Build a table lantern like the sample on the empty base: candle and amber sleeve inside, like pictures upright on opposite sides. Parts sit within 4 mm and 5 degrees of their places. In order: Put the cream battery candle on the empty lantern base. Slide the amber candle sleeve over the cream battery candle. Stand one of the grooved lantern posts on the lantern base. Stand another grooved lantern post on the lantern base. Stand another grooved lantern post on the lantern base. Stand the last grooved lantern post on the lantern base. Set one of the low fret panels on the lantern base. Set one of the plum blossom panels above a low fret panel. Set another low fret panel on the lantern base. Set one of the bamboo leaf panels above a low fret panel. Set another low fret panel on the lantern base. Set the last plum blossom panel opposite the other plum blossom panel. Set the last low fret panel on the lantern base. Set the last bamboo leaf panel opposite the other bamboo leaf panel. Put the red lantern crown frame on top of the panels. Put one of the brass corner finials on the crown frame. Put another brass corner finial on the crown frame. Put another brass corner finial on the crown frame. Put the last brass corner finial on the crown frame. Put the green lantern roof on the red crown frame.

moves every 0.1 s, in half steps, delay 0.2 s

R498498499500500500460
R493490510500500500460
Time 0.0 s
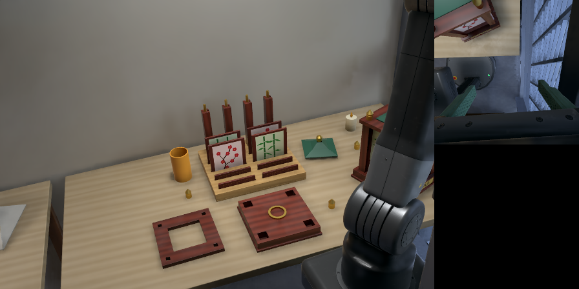C534 R659648477500600500595500531110e585557431

R484478525500500500460
R469480551
R454494578
R444510598500500500470
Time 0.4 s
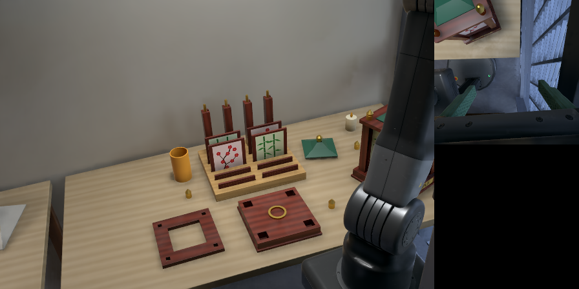C534 R655645483500600500595500531089e583557432

R440518605
R440524605
R440528603
R440532603
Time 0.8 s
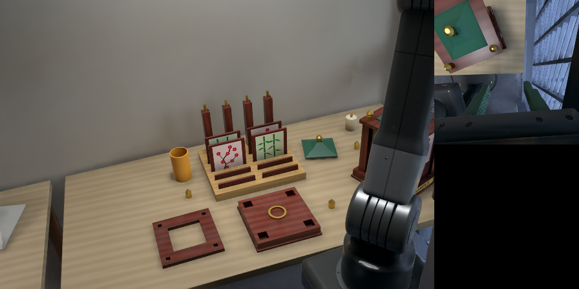C534 R643649505500600499595500531059e583559441

R442532604
R443534602
R441538601
R441540601
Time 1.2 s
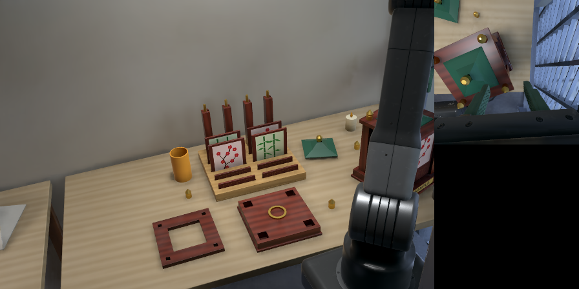C534 R630656527500600499595500531059e583564455

R442540599
R444544598
R444546598
R445550596
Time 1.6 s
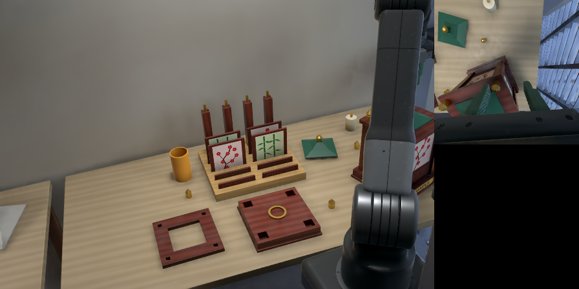C534 R618665549500600499595500531059e580572471

R446554595
R448560591
R449564587
R454574581
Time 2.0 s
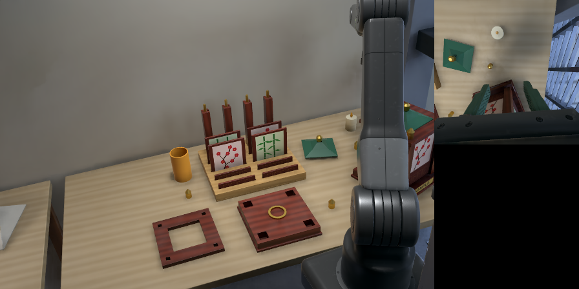C534 R606677570500600499595500531059e577585488

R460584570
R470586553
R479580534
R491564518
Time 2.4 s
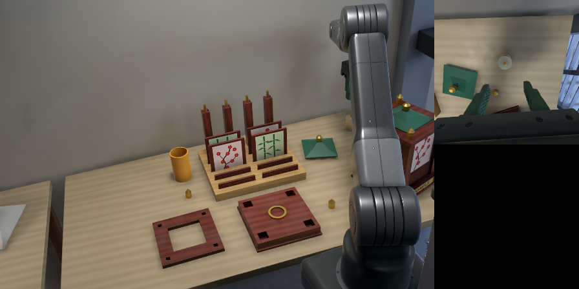C534 R597694585500600499595500531059e573601502

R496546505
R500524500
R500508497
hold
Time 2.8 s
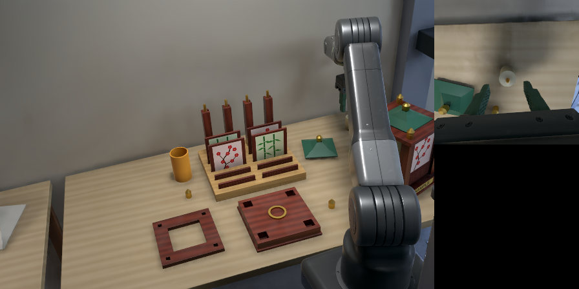C534 R595705588500600500595500531059e573608506

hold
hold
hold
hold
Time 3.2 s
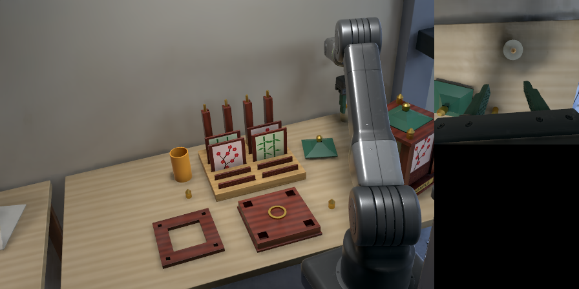C534 R595706588500600500595500531059e573608506

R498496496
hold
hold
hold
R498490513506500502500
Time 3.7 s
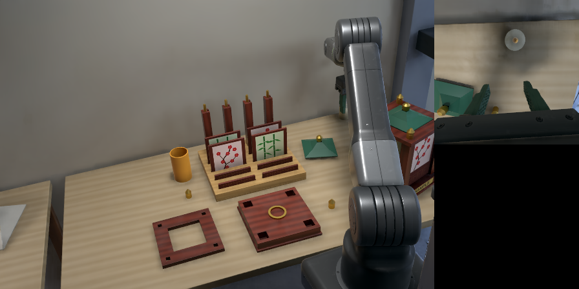C534 R595705587500600500595500531059e573607506

R497480533512500504500
R498480549521500506500
R497484558528500509500
R496488562533500510500
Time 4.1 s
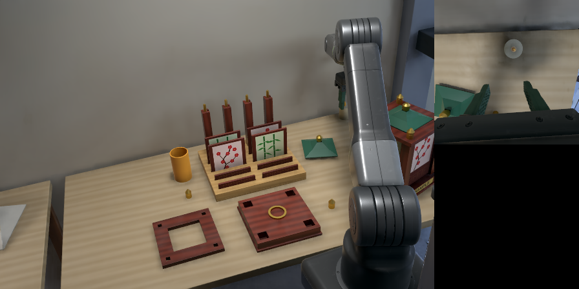C534 R595703594497600508595500531059e573608507

R497494558531502509500
R495510546524500508500
R496524532516500505500
R498538516510500503500
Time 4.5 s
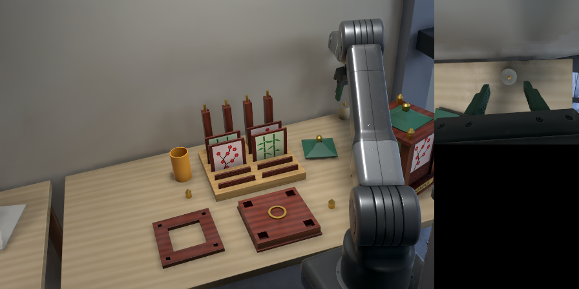C534 R594702606490595529595500531059e575610507

R498546503504500501500
R500548497
R500546497
R500536497
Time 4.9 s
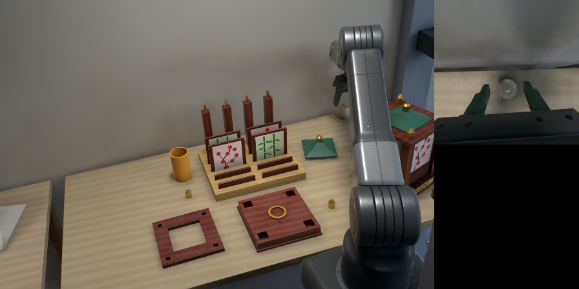C534 R594712609489594532595500531059e576615510

R500524497
R498510499
hold
hold
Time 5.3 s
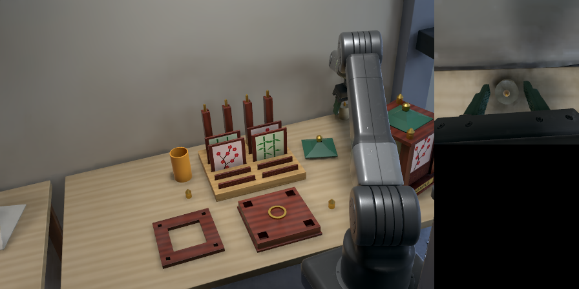C534 R594718609489594532595500531059e576618512

R500498497500500500472
hold
hold
hold
hold
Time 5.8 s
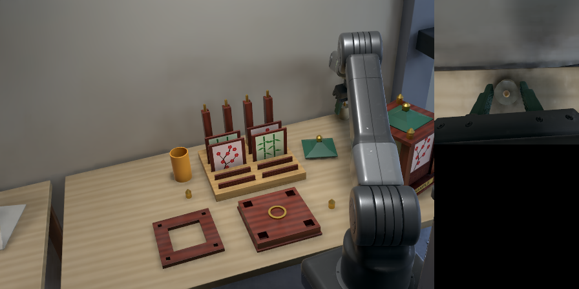C534 R594719609489594532595500531036e576618512

hold
R498494499500500500494
R498482499
R498466499
R500452497
R498448496
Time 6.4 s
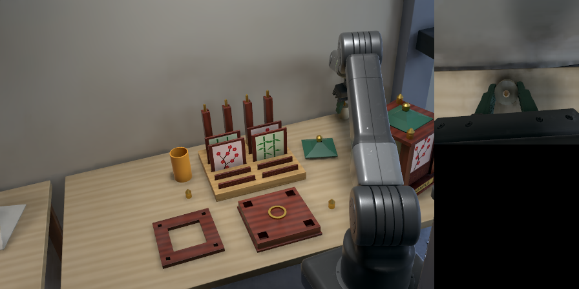C534 R594716609489594532595500531035e576616511

R500466497
hold
hold
hold
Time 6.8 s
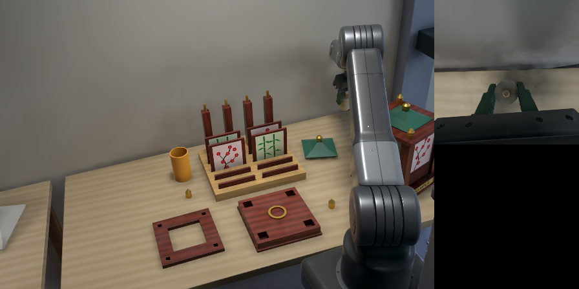C534 R594708609489594532595500531035e576613509

R485478486
R469462471501498498500
R445458446501494498500
R429468424500490500500
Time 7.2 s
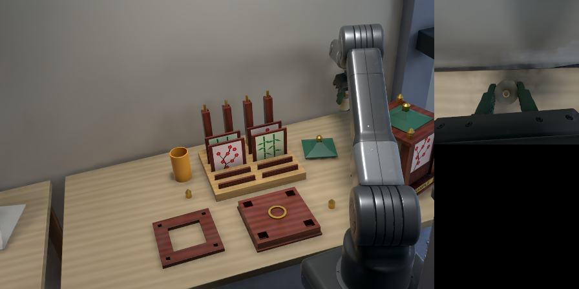C534 R592706607489594533595500531035e574608507

R422474408499484502500
R420480400499478502500
R422486398500474500500
R423490397498470499500
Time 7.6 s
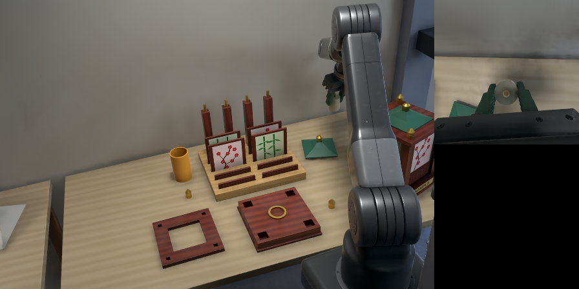C534 R578700591486594532592500540035e567591495

R425492393497470500500
R428492393499470502500
R429494391499472502500
R430496390500472500500
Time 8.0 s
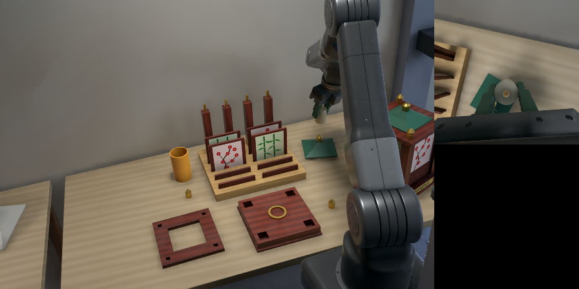C534 R562698568480594528581500558035e561579482

R433498389500470500500
R433498389499470502500
R436500389497470500500
R437500387498470499500
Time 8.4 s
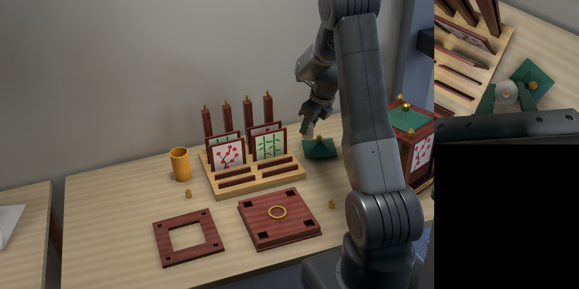C534 R547697544475594523567499575035e556570469

R438502386500472500500
R441504385499472502500
R445506383499470502500
R447508385499472502500
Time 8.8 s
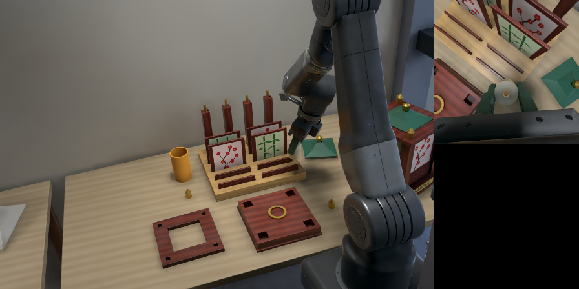C534 R534698520471594517549499587035e551564456

R450510384499476502500
R456516386499480502500
R465522401500486500500
R475526421498492499500
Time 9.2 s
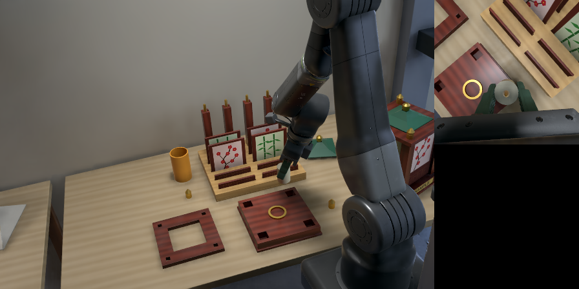C534 R523700495467594511531500595035e548561446

R486528449
R493526472
R498516489
hold
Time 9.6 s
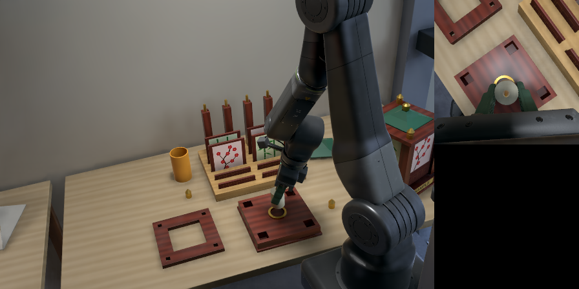C534 R518706480468594509526500596035e542562446

hold
hold
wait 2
R502500501
hold
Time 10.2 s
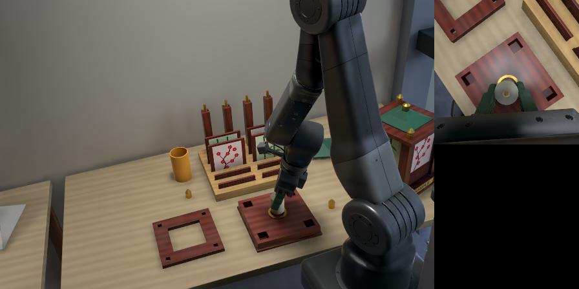C534 R518708479468594509526500596035e542562447

hold
hold
R500506500
R499510502
R499514502
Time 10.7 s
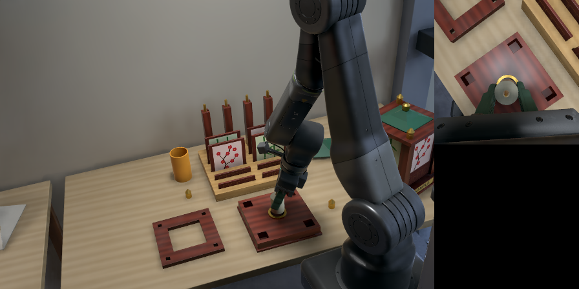C534 R518708479467594509526500596035e541563448

R500514500
R501510498
R501506498
hold
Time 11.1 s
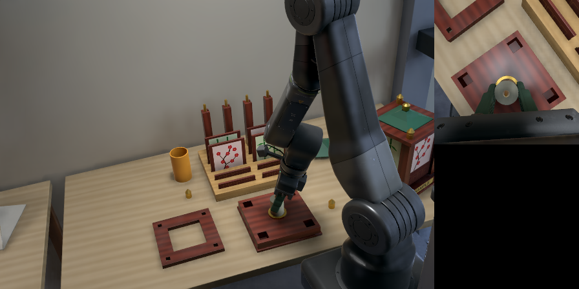C534 R518711480468594509527500596035e540565451

hold
R501502498500500500516
hold
hold
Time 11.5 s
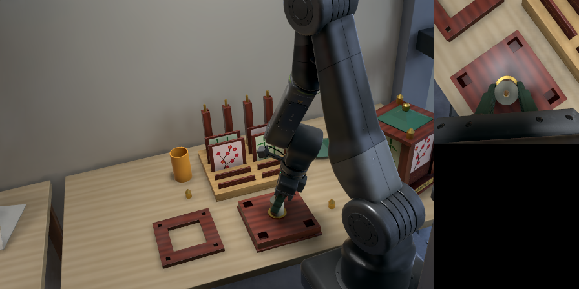C534 R518711480467594509526500596035e540565451

hold
R501496498
R501472498
R499446502
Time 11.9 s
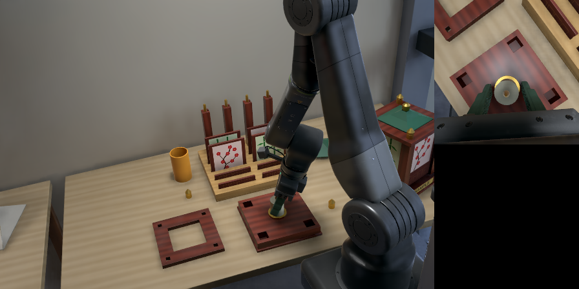C534 R518711480467594509526500596051e540565451

R486422512500496500500
R467414527500494497529
R444428548499488492500
R423450565498482489500
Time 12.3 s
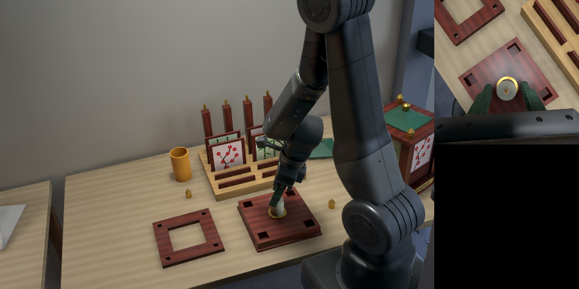C534 R515696482468594508524500597051e548558436

R412468574498478486500
R411480575498476486500
R409488577500476487500
R411492578500476487500
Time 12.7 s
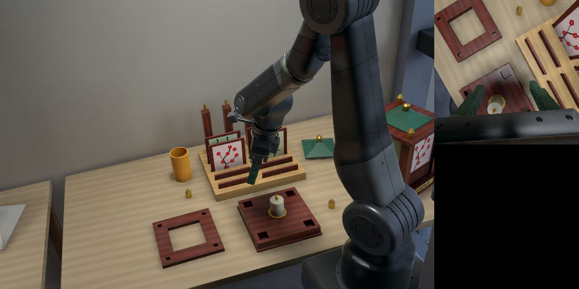C534 R499688495476597503511500599080e540561441

R411496578501476486500
R411500578501474486500
R411504575502474487500
R412508576504476488500
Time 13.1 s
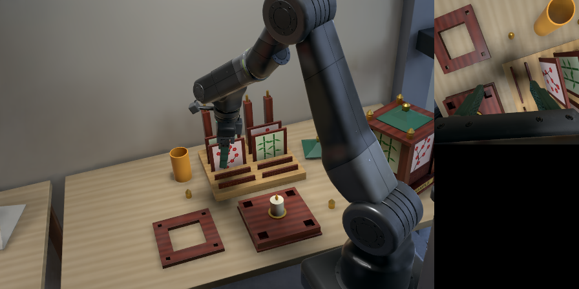C534 R479687512486599499492500600080e524571454

R412512576503478490500
R416518574503480490500
R427526563503486492500
R444532548502492497500
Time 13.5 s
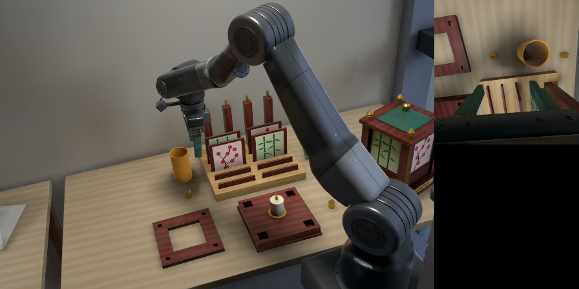C534 R459690529497600498475501597080e508588466

R467532530503496500500
R485526514
R496514502
hold
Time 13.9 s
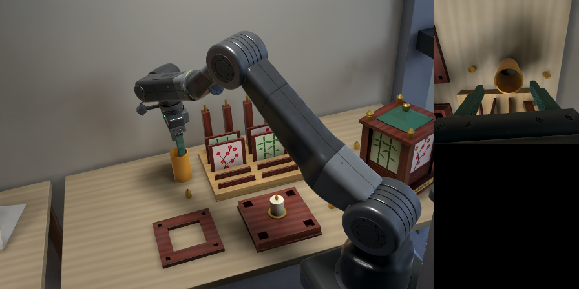C534 R448697538500600500469500595080e500599471

hold
hold
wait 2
R504496498
hold
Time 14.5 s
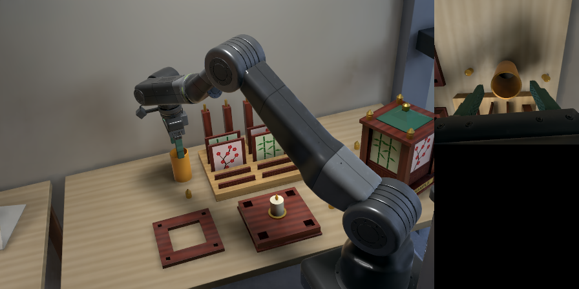C534 R448698538500600500469500595080e500599471

R504498498
hold
hold
R503522500
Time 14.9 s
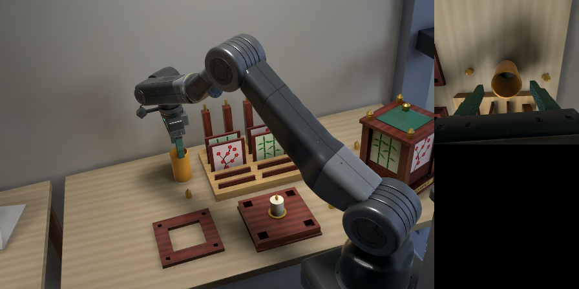C534 R448698538500600500469500595080e500599471

R504544498
R504548498
R501536498
R501520498
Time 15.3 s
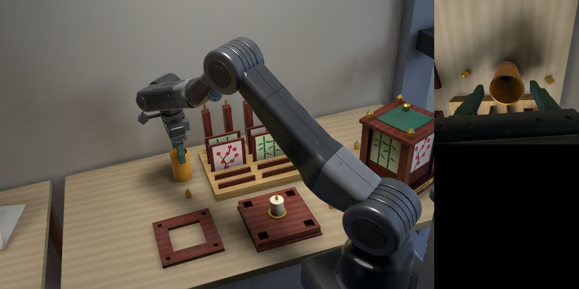C534 R449705538500600500469500595080e498602473

hold
hold
R503498500500500500472
hold
hold
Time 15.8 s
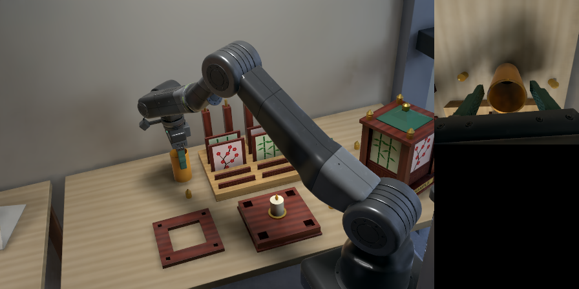C534 R448708538500600500469500595080e498603473

hold
hold
hold
R501494498
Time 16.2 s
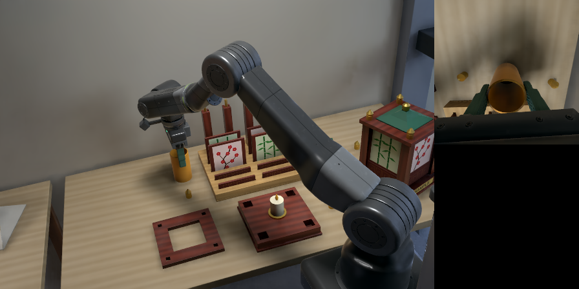C534 R449708538500600500469500595058e498603473

R501482498500500500492
R501466498
R503452500
R503448500
R503466500
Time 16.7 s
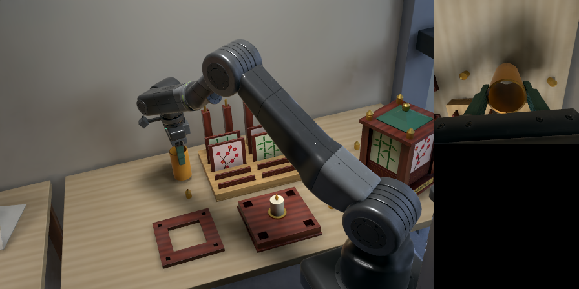C534 R448704538500600500469500595058e499601472

R501486498
hold
hold
R520486483
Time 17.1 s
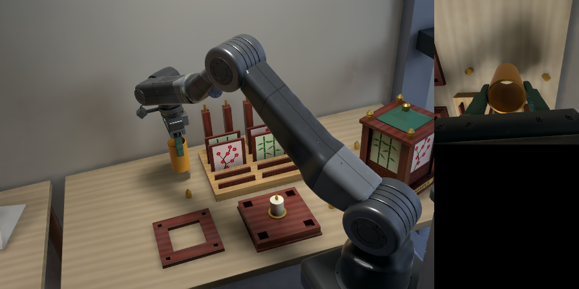C534 R448698538500600500469500595058e500599471

R541474466
R567464445
R585462431
R593460423500502500500
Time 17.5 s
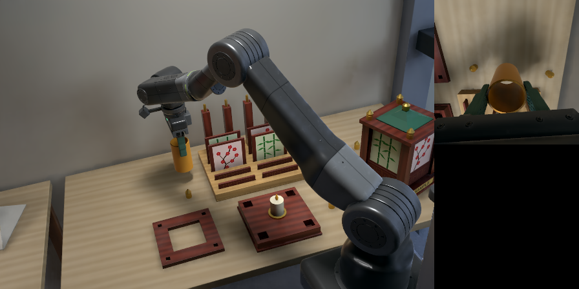C534 R454695533500600500469500595058e506590466

R596462420
R596466420498504499500
R596466420
R597468418498502499500
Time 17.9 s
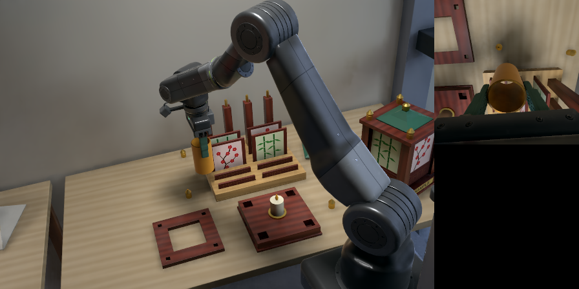C534 R474687517499600501470499595058e521573454

R598468416500502500500
R597472418500504500500
R597474418
R596482420498502499500
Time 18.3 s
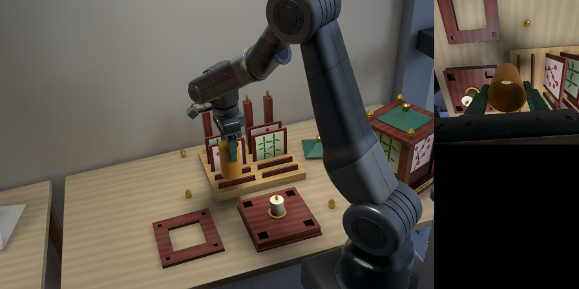C534 R495680500499600501472499596058e538561439

R591490423
R571510439
R550534457
R526566479
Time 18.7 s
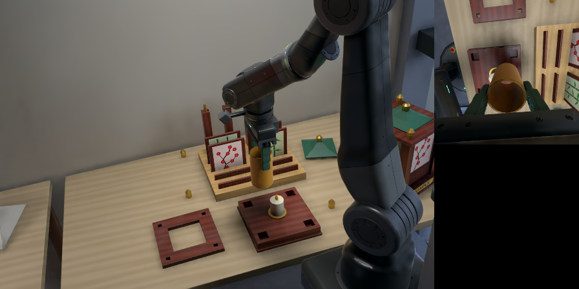C534 R515678483499600500474499596058e553556425

R508584496
R499576502
R500552500500502500500
R501524498
